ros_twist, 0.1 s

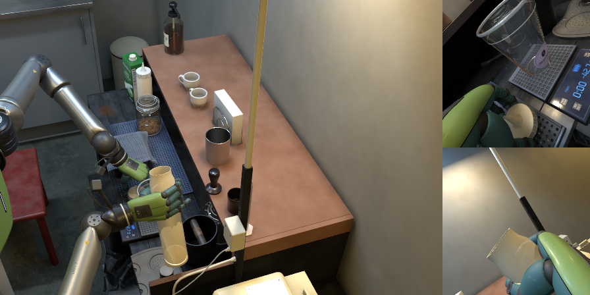R 566 120 1230, 40 90 -15, 87 -32 38, 16, tips 15 26 121, 21 62 122, 6 51 124, -12 52 116, -27 90 108. L 389 393 879, -1 -1 -100, -100 7 1, 54, tips 20 -11 124, 21 -81 126, 4 -79 126, -13 -69 121, -27 -73 109. Camera 756 -840 2243, -5 74 -67, 99 10 3

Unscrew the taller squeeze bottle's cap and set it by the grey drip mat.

right_twist: {linear: {x: 0.000, y: 0.000, z: 0.000}, angular: {x: 0.00, y: 0.00, z: 0.00}}
right_gripper: {position: 0.001}
right_thumb: {thumb_x: 0.000, thumb_y: 0.000, thumb_z: 0.000}
right_index: {index_x: 0.000, index_y: 0.000, index_z: 0.000}
right_middle: {middle_x: 0.000, middle_y: 0.000, middle_z: 0.000}
right_ring: {ring_x: 0.000, ring_y: 0.000, ring_z: 0.000}
right_little: {little_x: 0.000, little_y: 0.000, little_z: 0.000}
left_twist: {linear: {x: 0.000, y: 0.001, z: -0.018}, angular: {x: 0.00, y: 0.00, z: 0.00}}
left_gripper: {position: 0.039}
left_thumb: {thumb_x: -0.003, thumb_y: -0.010, thumb_z: -0.020}
left_index: {index_x: -0.005, index_y: 0.016, index_z: -0.011}
left_middle: {middle_x: 0.000, middle_y: 0.000, middle_z: 0.000}
left_ring: {ring_x: -0.001, ring_y: -0.015, ring_z: 0.004}
left_little: {little_x: 0.000, little_y: 0.000, little_z: 0.000}
